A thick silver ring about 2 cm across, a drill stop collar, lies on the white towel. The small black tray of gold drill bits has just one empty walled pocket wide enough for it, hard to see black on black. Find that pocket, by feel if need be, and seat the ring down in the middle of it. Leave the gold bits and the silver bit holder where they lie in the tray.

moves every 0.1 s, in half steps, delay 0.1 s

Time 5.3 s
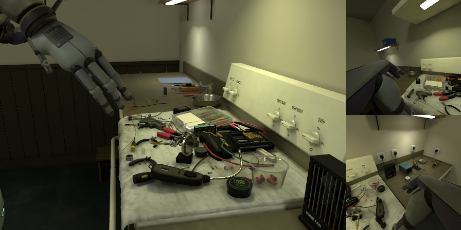C517 R466530395529585544568514428106t516488636i528615637m506616638r482616634 L412525486560578514463544418106t517512636i528385637m506384638r482384634

hold
Lm500501500
Lm500519500r501510502
Lm500542495r504541499
Lm500563476r506569479
Li500501500m500557461r505566459
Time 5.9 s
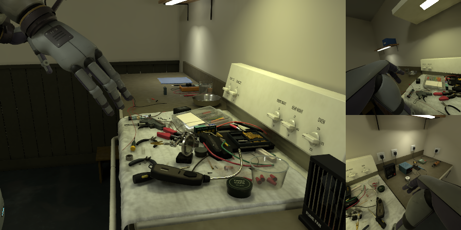C517 R466530395529585544568514428106t516488636i528615637m505616638r482616634 L412525486560578514463544418100t517512636i528385637m505406638r484400636

hold
Lr501514481
Lm500503495r500505490
Li500501500r500503492
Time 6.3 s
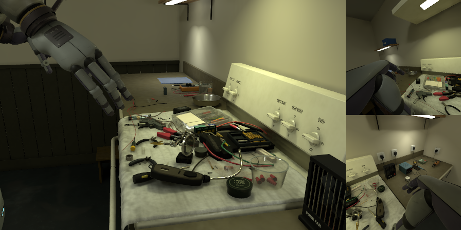C517 R466530395529585544568514428106t516488636i528615637m506616638r482616634 L412525486560578514463544418071t517512636i528386637m505463599r489467596

L507506495498500501500t500494501i499509501
L517512488496500499500t500489501i499514501
L527522480494500500500t500487501i499514501
L535530473491502499500t500488500i499512500
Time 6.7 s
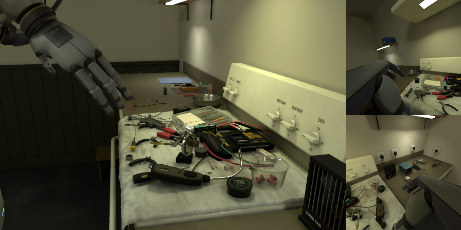C517 R466530395529585544568514428106t516488636i528615637m505616638r482616634 L414527484560579513463542417060t517506637i527395638m505463599r489469589

L542538468487502500500t500489500i499511500
L545544465485502499500t500489500i499510500
L549548464483502500500t500489500i499511500
L548550466481502500500t500490500i499512500
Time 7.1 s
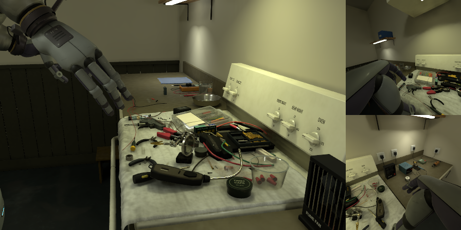C517 R466530395529585544568514428106t516488636i528615637m505616638r482616634 L424536476561579504462534414035t517489637i526412639m506463599r489469589

L548552468478502499500t500490500i499512500
L546552469478504499500t500491500i500507500
L547554471478504499500t500491500i500504500
L545554472478502499500t500497499i499507498m500501499r500501499
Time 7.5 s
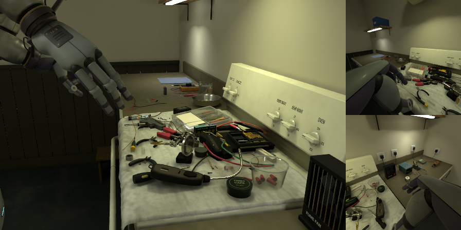C517 R466530395529585544568514428106t516488636i528615637m505616638r482616634 L434547469560579490460520411017t517477637i525424639m505463599r489469589

L546556473478502499500t501487497i499517495m500502495r500501495
L545558476478502499500t500499500i500501500m500500501r500500499
L545560476480504498500t500493499i500503499m500500499r500500498
L543560477480504498500t499504501i501490502m500499503r500499503
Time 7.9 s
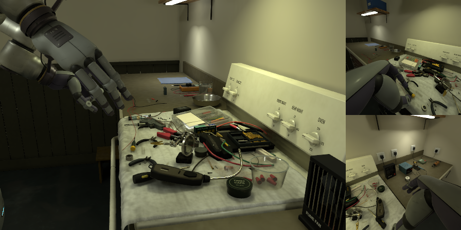C517 R466530395529585544568514428106t516488636i528615637m505616638r482616634 L444560462560576477459505409004t517470636i524433637m506464597r489470586

L543562478481502500500m500499501r500500502
L544562480483502500500
L543562483487502498500
L540558486489500500500
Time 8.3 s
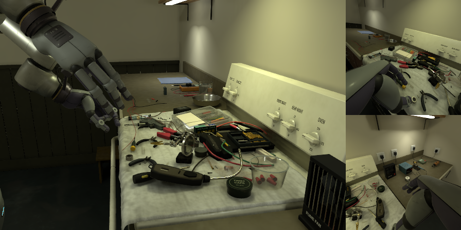C517 R466530395529585544568514428106t516488636i528615637m506616638r482616634 L454573457560572465457493410011t516472636i525426638m505463598r489470588

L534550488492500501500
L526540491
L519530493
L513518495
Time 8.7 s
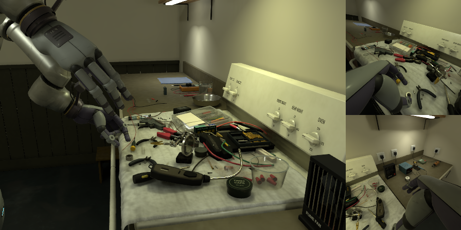C517 R466530395529585544568514428106t516488636i528615637m506616638r482616634 L461583454560571462456488411011t516473637i525426638m505463598r489470588

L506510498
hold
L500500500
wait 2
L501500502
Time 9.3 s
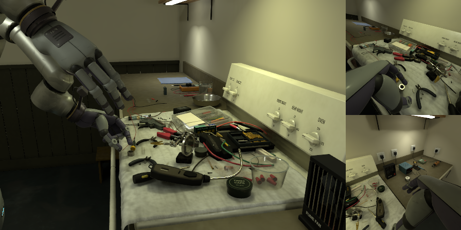C517 R466530395529585544568514428106t516488636i528615637m506616638r482616634 L462585454560571462457489411011t516473637i525426638m506463598r489470588

L502500506503504501500
L504498511506508504500
L503500516507512508500
L504502518508516510500
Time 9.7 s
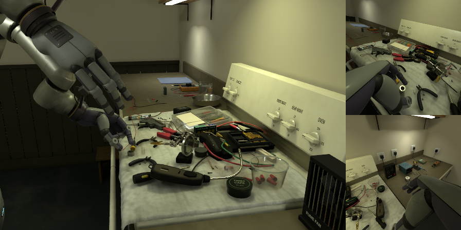C517 R466530395529585544568514428106t516488636i528615637m505616638r482616634 L462585455557573462453490412011t516473637i525426638m506463598r489470588

L506504517508516510500
L505504513507512508500
L502504512505508507500
L501504510
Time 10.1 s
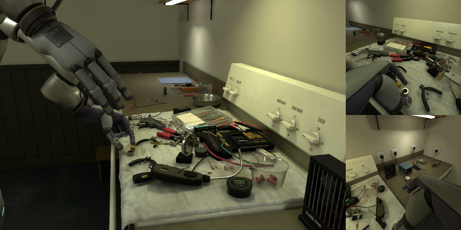C517 R466530395529585544568514428106t516488636i528615637m505616638r482616634 L463586459547579461445491417011t516473637i525426638m506463598r489470588

hold
hold
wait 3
L500502500
L502506499
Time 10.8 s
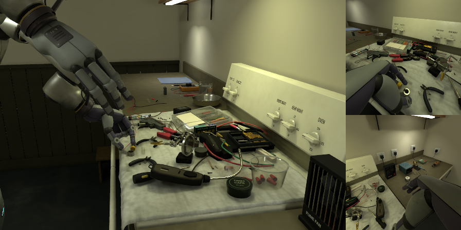C517 R466530395529585544568514428106t516488636i528615637m506616638r482616634 L463586459546579460445491417011t516473637i525426638m505463598r489470588

L503510501
L504512501
L504512501
L504510501
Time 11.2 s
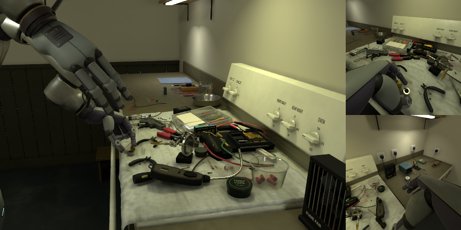C517 R466530395529585544568514428106t516488636i528615637m506616638r482616634 L464589459546579460445491417011t516473637i525426638m506463598r489470588

L503510501
L503510501
L503510501
L504510501
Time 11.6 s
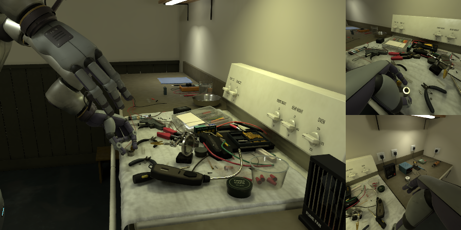C517 R466530395529585544568514428106t516488636i528615637m505616638r482616634 L464591460546579460445491417011t516473637i525426638m506463598r489470588

L504510501
L503508501
L503506501
L503504501
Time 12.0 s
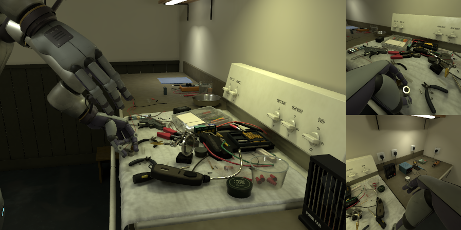C517 R466530395529585544568514428106t516488636i528615637m506616638r482616634 L465593460546579460445491417011t516473637i525426638m505463598r489470588

L503506501
L503506501
L500500500
hold
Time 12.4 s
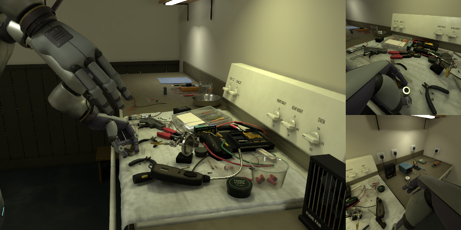C517 R466530395529585544568514428106t516488636i528615637m505616638r482616634 L466593460547579460445491417011t516473637i524427637m505463598r489470588

Li500499501
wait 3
Lt500498500i500503500
L499500498t501499500
Lt501495499i500507498m500501498r500500498
Lt501491498i499510497m500502495r500502495
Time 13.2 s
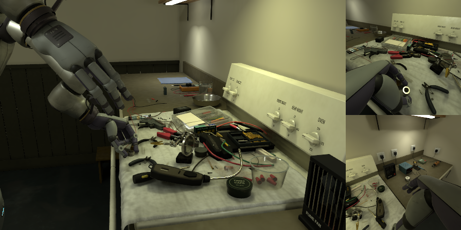C517 R466530395529585544568514428106t516488636i528615637m506616638r482616634 L465593460547579460445491417009t517472637i524429638m506463598r489470588

Lt500491498m500502495
Lm500502495r500501495
Lm500502495r500501495
Lt501495499i500505499m500502495r500501495
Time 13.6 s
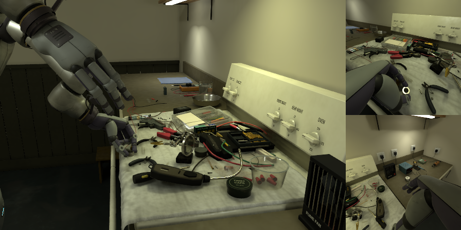C517 R466530395529585544568514428106t516488636i528615637m505616638r482616634 L465593460546579460445491417000t517466635i524434637m506466592r489471582

Lm500502495r500501495
Lt501494499m500501495r500501495
Li500506498m500501495r500501495
Lm500501495r500500495
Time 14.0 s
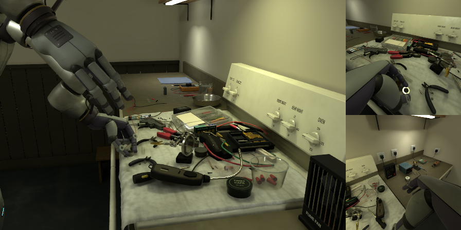C517 R466530395529585544568514428106t516488636i528615637m505616638r482616634 L465593460546579460445491417000t517466636i524434637m506468585r489473575

Lt501494499i500507498m500501495
L500498500m500500496r500499497
L500488500
L503474501
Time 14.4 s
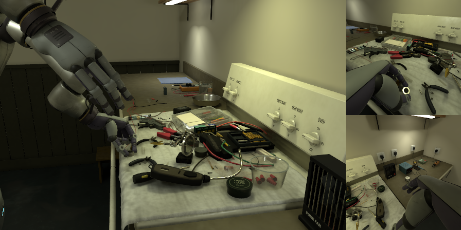C517 R466530395529585544568514428106t516488636i528615637m506616638r482616634 L465592460546579460445491417000t517466636i524434637m506469580r489472571

L509458501
L517444505
L535432509501498496500
L553426511499496492500
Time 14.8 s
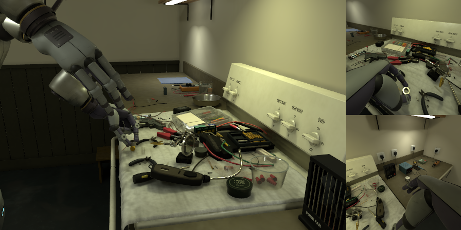C517 R466530395529585544568514428106t516488636i528615637m505616638r482616634 L468582461547579461445491417000t517467636i524434637m505469579r489472570

L569436514499494490500t501492498
L579450519500492487500
L588462520499492485500
L592472521499492485500
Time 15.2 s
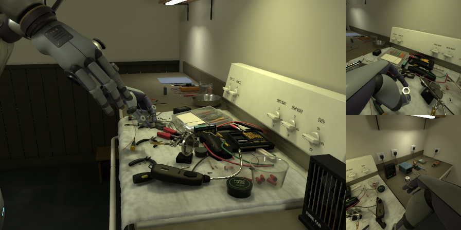C517 R466530395529585544568514428106t516488636i528615637m506616638r482616634 L482571464554576463448495415000t516466636i524434637m505469579r489472570

L595486522499490485500
L595494522498490484500
L596500521498490484500
L596506519498490484500
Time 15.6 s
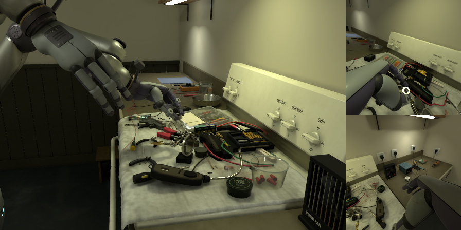C517 R466530395529585544568514428106t516488636i528615637m505616638r482616634 L505566469564569466454499411000t516466636i524434637m505469579r489472570

L596514521498490484500
L595520522499490485500
L594528520499490485500
L591534519500492487500
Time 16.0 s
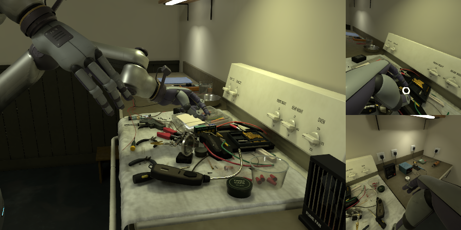C517 R466530395529585544568514428106t516488636i528615637m505616638r482616634 L524568473572562470460502409000t516466636i524434637m505469579r489472570

L588538520500494489500
L581540518501494491500
L565538516
L551534512t502493499i499507498
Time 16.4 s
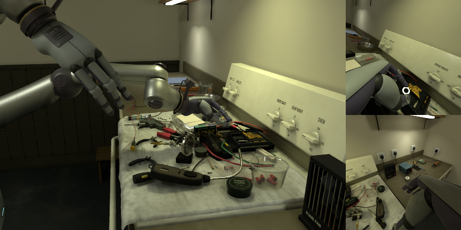C517 R466530395529585544568514428106t516488636i528615637m505616638r482616634 L545576477578557474465505407000t516466636i524434637m505469579r489472570

L534524507
L520516504499500498500
L509508501t502492498i499508498
hold
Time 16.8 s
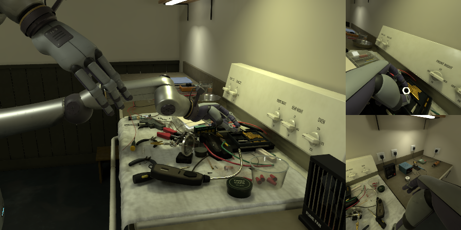C517 R466530395529585544568514428106t516488636i528615637m505616638r482616634 L551581479578556474465505407000t517466637i524434637m506469579r489472570

hold
hold
hold
L502502499
L504506499501500497500
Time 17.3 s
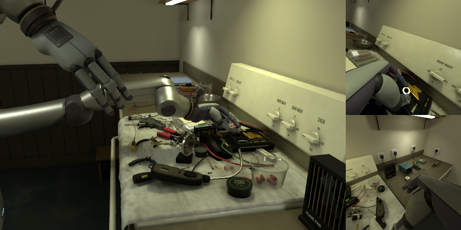C517 R466530395529585544568514428106t516488636i528615637m506616638r482616634 L552581479579556474465506407000t517466637i524434638m506469579r489472570

L505510496
L503508497
L504512499
L502510499
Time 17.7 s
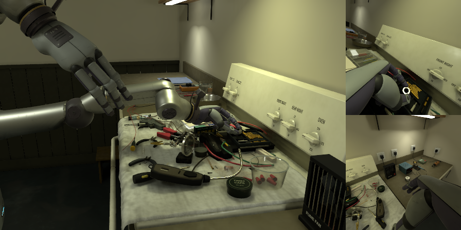C517 R466530395529585544568514428106t516488636i528615637m506616638r482616634 L552582478579555474465506407000t517466637i524434638m505469579r489472570

L502512499
L500506500501500497500
hold
L500502500500500500500
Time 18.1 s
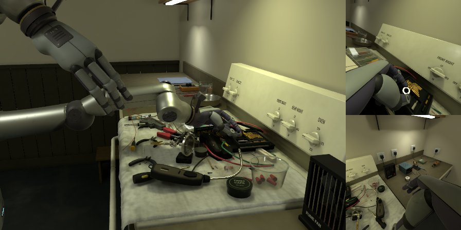C517 R466530395529585544568514428106t516488636i528615637m506616638r482616634 L553585478579555474465507407000t517466637i524434638m506469579r489472570

L500504500
hold
hold
hold
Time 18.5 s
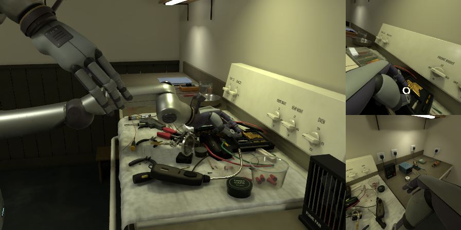C517 R466530395529585544568514428106t516488636i528615637m505616638r482616634 L553585478579555474465507407000t517466637i524434638m505469579r489472570

hold
L500504500
hold
L498506501
L498508501t500495499i499506498
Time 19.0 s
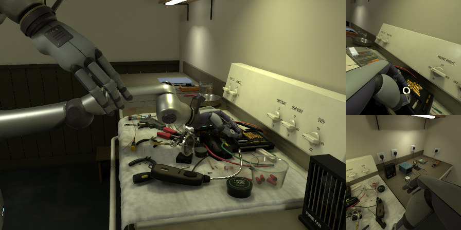C517 R466530395529585544568514428106t516488636i528615637m505616638r482616634 L553585478579555474465507407000t518466637i524434638m506469579r489472570

L502498499t499494498i499507497
L502498499
hold
L500500500
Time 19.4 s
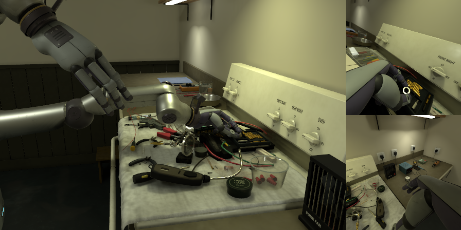C517 R466530395529585544568514428106t516488636i528615637m506616638r482616634 L553585478579555474465507407000t518466636i524434637m505469579r489472570

hold
hold
Lt500495499i500504499
L500498500t500499500i500501500
Lt500501500i500499500
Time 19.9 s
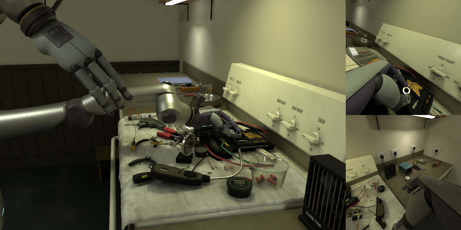C517 R466530395529585544568514428106t516488636i528615637m506616638r482616634 L553585478579555474465507407000t518466636i524434638m506469579r489472570

Lt500502500i500499500
L500498500
hold
L500498500
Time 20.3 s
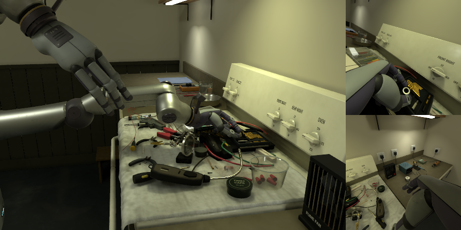C517 R466530395529585544568514428106t516488636i528615637m506616638r482616634 L553585478579555474465507407001t518468636i524432638m505469579r489472570

Li500499500m500500503r500500503
Li500498500m500499506r500500505
Lt499500500i500498500m500498510r500499510
Li500498500m500497510r500498510
L500496500m500497510r500498510
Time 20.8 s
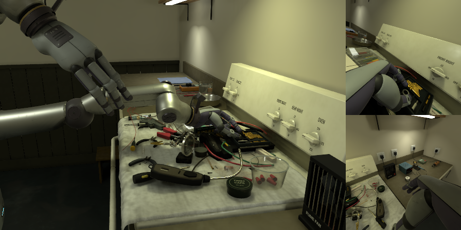C517 R466530395529585544568514428106t516488636i528615637m505616638r482616634 L553585478579555474465507407002t518468636i524431638m506468584r489472574

L500490500t499501500i500499500m500497508r500498507
L497478499m500498506r500499505
L494468500t500504500i501496500
L484454502t500508500i501492500
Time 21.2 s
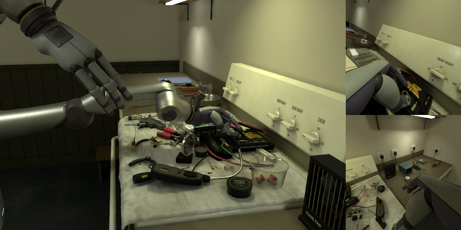C517 R466530395529585544568514428106t516488636i528615637m505616638r482616634 L553583478579555474465507407006t517469636i524429638m505464597r489470587

L473450501
L456442501
L439444502
L429448504
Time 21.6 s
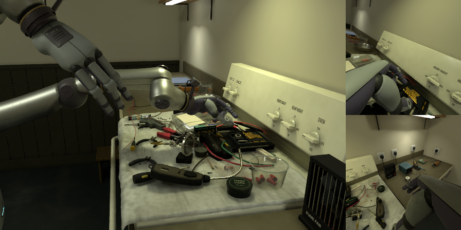C517 R466530395529585544568514428106t516488636i528615637m505616638r482616634 L547572478580555474465507407017t516476636i525422638m505464598r489469588

L432464500
L439472502
L448478501
L460486501
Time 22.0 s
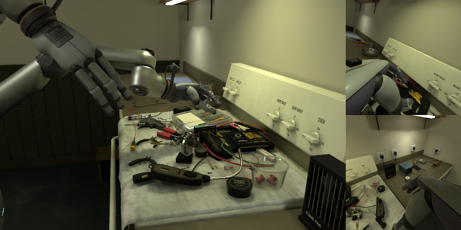C517 R466530395529585544569514428106t516488636i528615637m505616638r482616634 L533563479580554474465507407018t516477636i525421638m506464598r489469588

L473490501
L485496501
hold
hold
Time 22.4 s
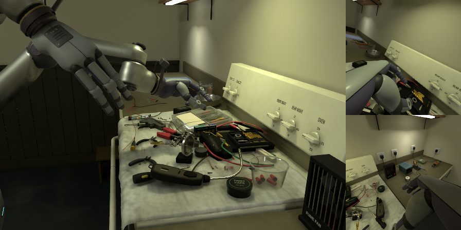C517 R466530395529585544569514428106t516488636i528615637m506616638r482616634 L525560479580555474465507407018t516477636i525421638m506464598r489469588

hold
hold
hold
hold
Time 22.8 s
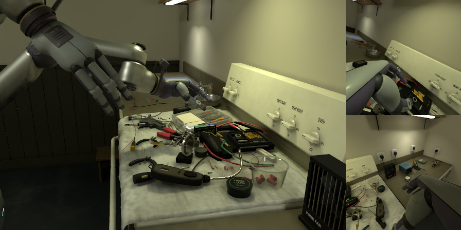C517 R466530395529585544568514428106t516488636i528615637m505616638r482616634 L525560479579555474465507407018t516477636i525421638m505464598r489469588

hold
hold
hold
